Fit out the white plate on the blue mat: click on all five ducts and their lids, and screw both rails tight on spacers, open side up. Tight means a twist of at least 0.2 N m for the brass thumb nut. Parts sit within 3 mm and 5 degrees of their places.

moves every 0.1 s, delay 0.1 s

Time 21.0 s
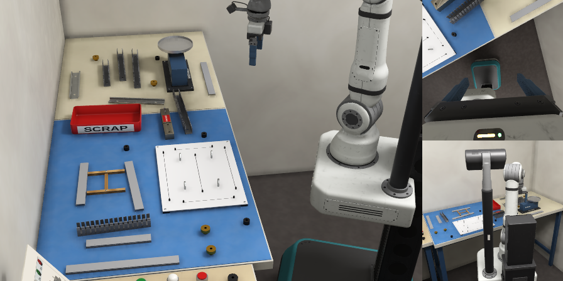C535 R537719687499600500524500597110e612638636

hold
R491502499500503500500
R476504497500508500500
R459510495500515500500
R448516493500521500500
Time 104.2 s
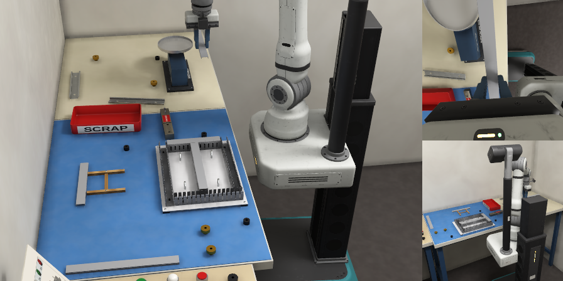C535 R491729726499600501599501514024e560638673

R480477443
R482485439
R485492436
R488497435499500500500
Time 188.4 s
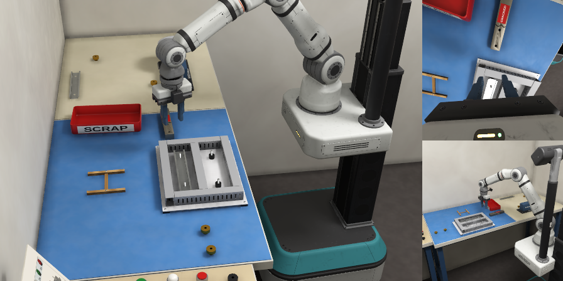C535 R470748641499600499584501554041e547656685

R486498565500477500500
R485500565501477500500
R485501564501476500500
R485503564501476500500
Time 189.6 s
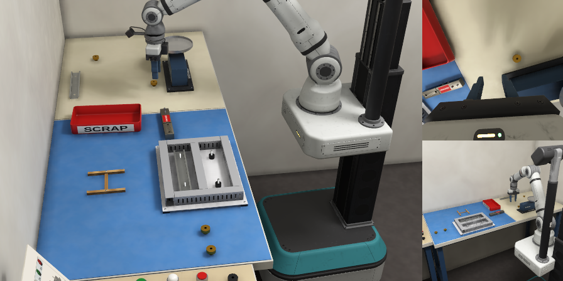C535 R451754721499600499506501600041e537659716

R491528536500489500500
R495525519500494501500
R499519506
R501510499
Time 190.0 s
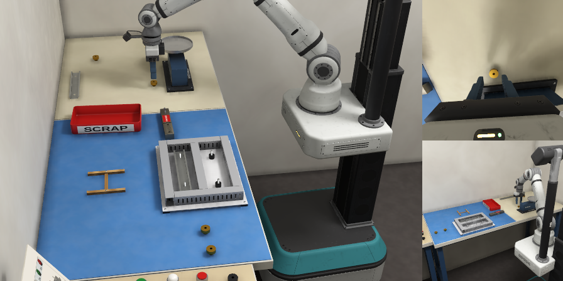C535 R447766738499600499489501599041e530666724

hold
hold
R500499500
hold
hold
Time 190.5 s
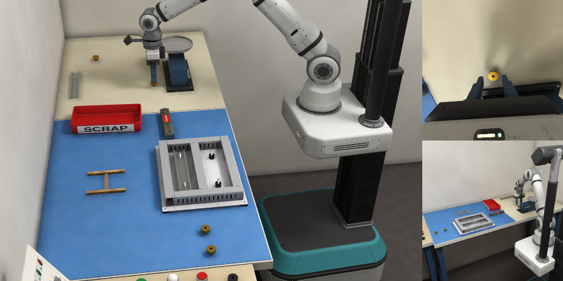C535 R447768737499600499490501599041e530667724

R500503500
R499506501500499500500
R499509501
R500509501500500500490
R500509500
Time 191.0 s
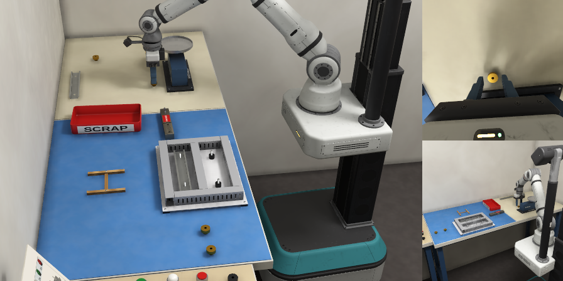C535 R447771738499600499489501599041e528668725

R500507500
hold
hold
R500500500500500500469
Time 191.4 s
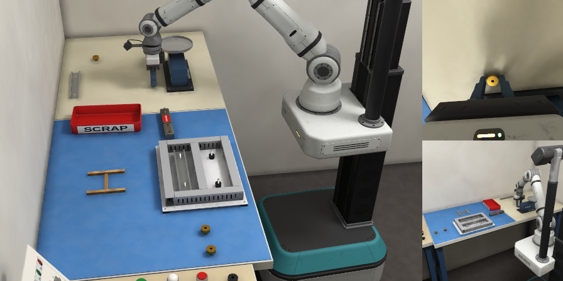C535 R447773738499600499489501599031e527669725

R500500500
hold
hold
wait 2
R500483500
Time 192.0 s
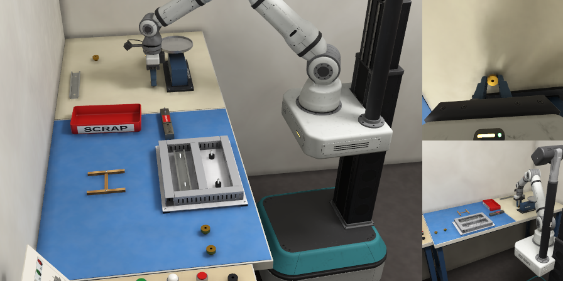C535 R447773738499600499489501599024e527669725

R500466499500499500500
R503458492500493500500
R505461481500484500500
R508467465500474500500
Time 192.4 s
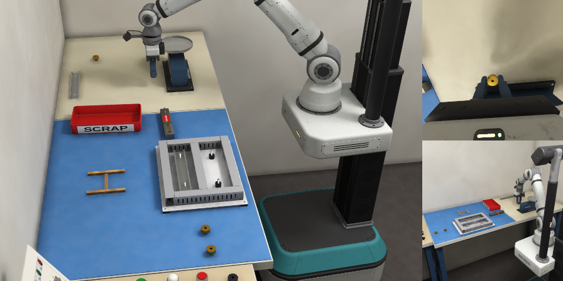C535 R447762736499600499485501599024e531665723

R512474453500466499500
R514482448500463499500
R513488450500463500500
R512491453500462500500
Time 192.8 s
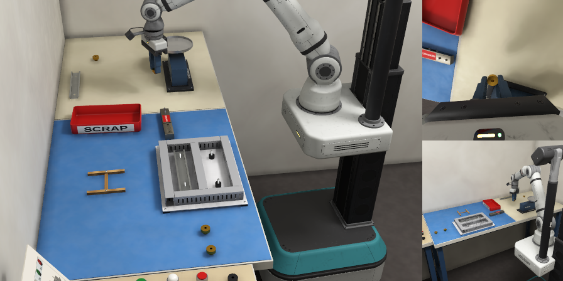C535 R452750718499600500442500582024e539658715

R511492454500462500500
R511494455500462500500
R511495457500462500500
R510496458499463500500
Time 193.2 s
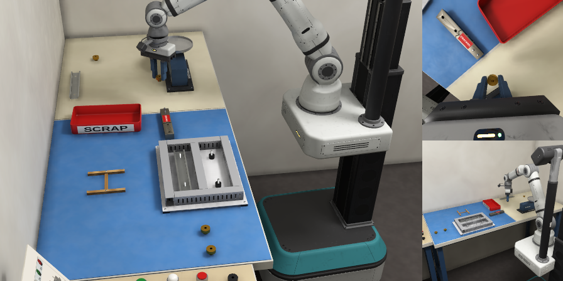C535 R458747696499600500405499531024e545654705

R510497459499463499500
R510498459500462499500
R510498459500462500500
R510499459500462500500
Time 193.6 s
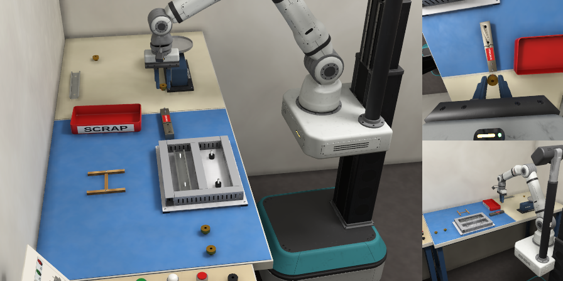C535 R462746678500600500403500476024e547653698

R511499459500462500500
R511500458499462500500
R510501457499463500500
R510503457500463500500
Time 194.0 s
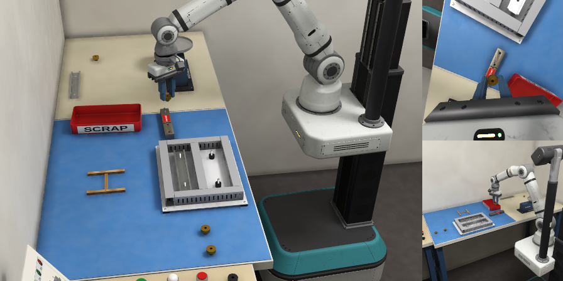C535 R467745662500600500426500432024e548654693

R511504456500462500500
R512505454500462500500
R512506452499462500500
R513511449499462500500
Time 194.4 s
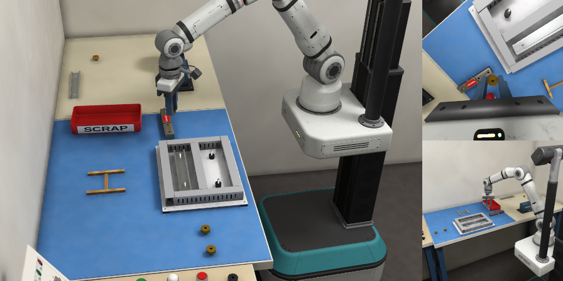C535 R471747643499600500474500403024e548656685

R513515448500463500500
R511522454500468500500
R508527465499474500500
R505523481499485499500
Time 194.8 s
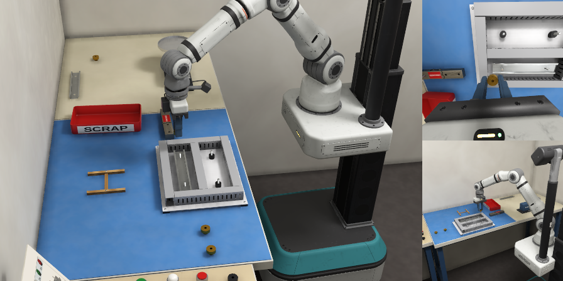C535 R477754622499600500527500404024e547661674

R502515494500494500500
R500509500500499500500
R500505501
hold
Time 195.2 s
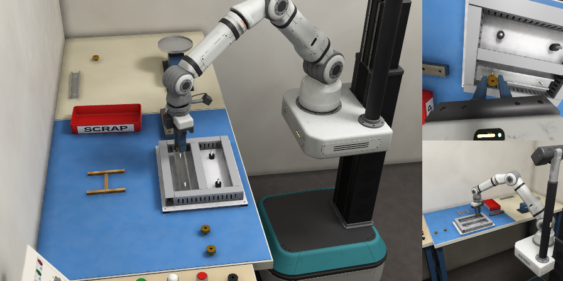C535 R478761617500600500540500409024e545665670

hold
R500500500
hold
hold
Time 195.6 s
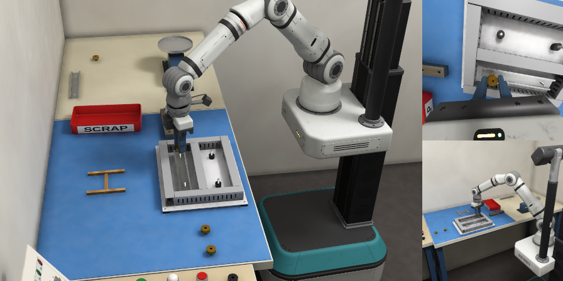C535 R478762617500600500540500408024e544665670

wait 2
R500501500
R500502500
R500504500
R500505500
R500505500
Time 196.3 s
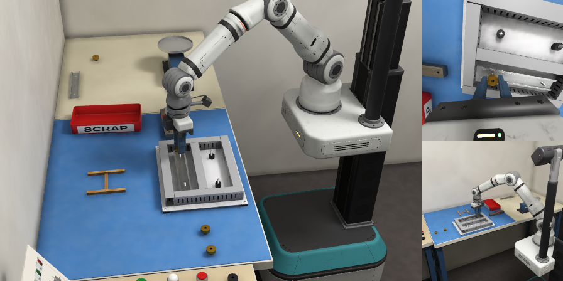C535 R478763617500600500540500408024e544666669

R501505501
R500507500
R500506500
R500504500
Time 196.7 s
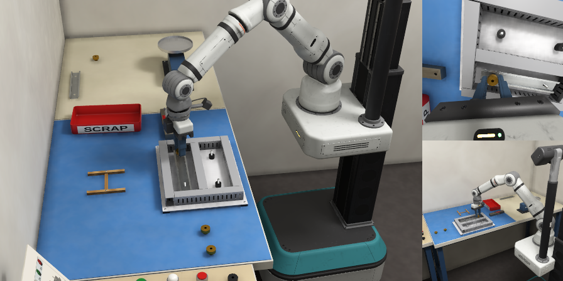C535 R478766617500600500540500408024e544666669

hold
hold
R500500500500522500500
R500500500500544501500
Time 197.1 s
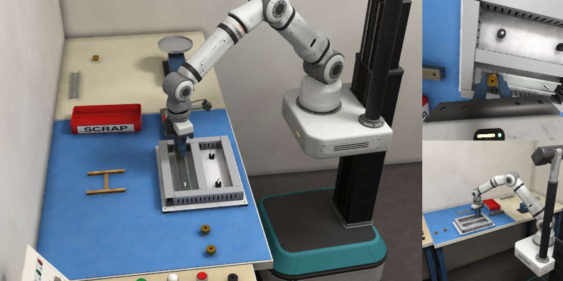C535 R478766617500600500540500408024e543667669

R500500500500553501500
R500500500500554500500
R500500500499554500500
R500500500500554501500
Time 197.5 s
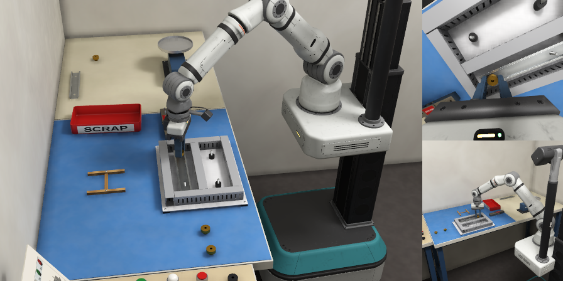C535 R478766617500600500470500405024e543667669

R500500500500555500500
R500500500500555500500
R500500500500554500500
R500500500500551500500
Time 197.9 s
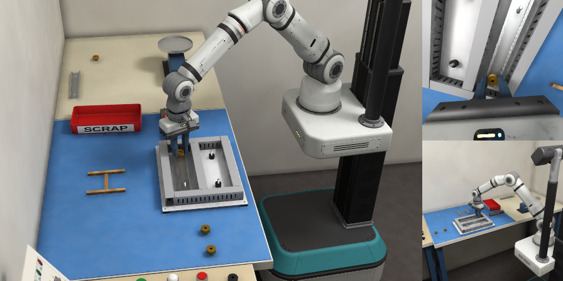C535 R478766617500600500410500456024e543667669

R500500500500539500500
R500500500500526500500
R500500500500520501500
R500500500500518501500
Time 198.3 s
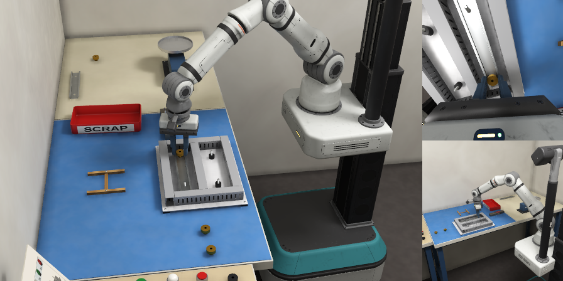C535 R478766617500600499401500513024e543667669

R500500500500517500500
R500500500500520500500
R500500500500533500500
R500500500500546500500
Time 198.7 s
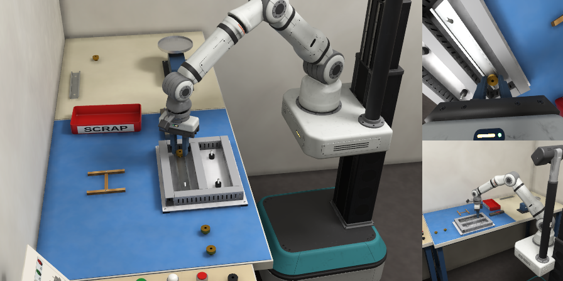C535 R478766617500600499411500545024e543667669

R500500500500552500500
R500500500500554500500
R500500500500554500500
R500500500500554501500
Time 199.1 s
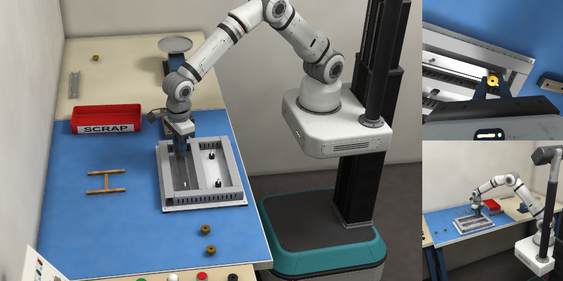C535 R478767617500600499458501591024e543667669

R500500500500554501500
R501500500500554500500
R501500500500555500500
R501500500500555500500
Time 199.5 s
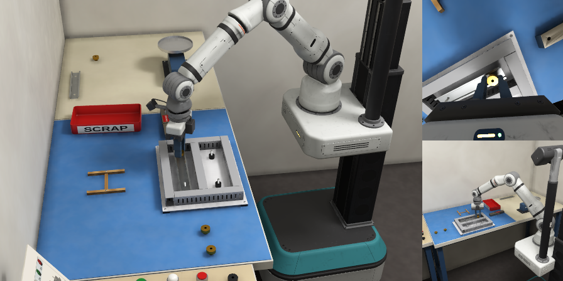C535 R478767617500600499536501593024e543666669

R500500500500554500500
R500500500500554500500
R500500500500554500500
R500500500500554500500
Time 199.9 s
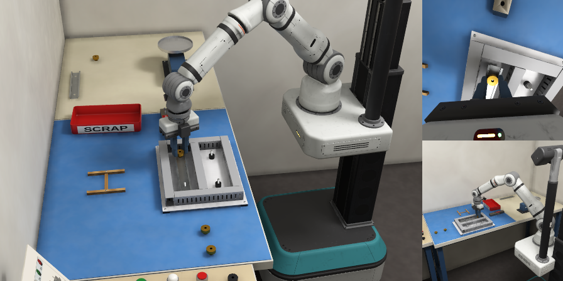C535 R478767617500600500592500539024e543667669

R500500500500554500500
R500500500500553501500
R500500500500544501500
R500500500500532500510
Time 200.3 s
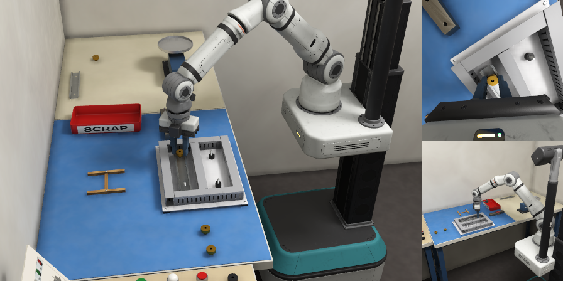C535 R478767617500600500592500461024e543667669

R500500500500517500508
R500500500500506500500
hold
R500500500500496501500
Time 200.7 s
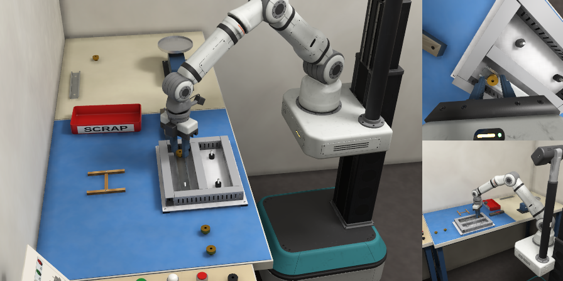C535 R478767617500600499576500436032e543667669

R500500500500477500500
R501499500500457500500
R500500500500447500500
R500500500500445500500
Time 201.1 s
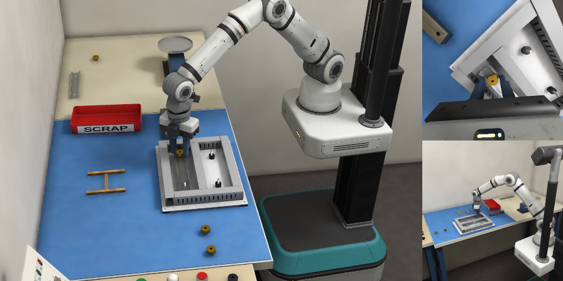C535 R478767617500600499593500463032e543667669

R500500500500445500500
R500500500500445500500
R500499500500445500500
R500499500500445500500
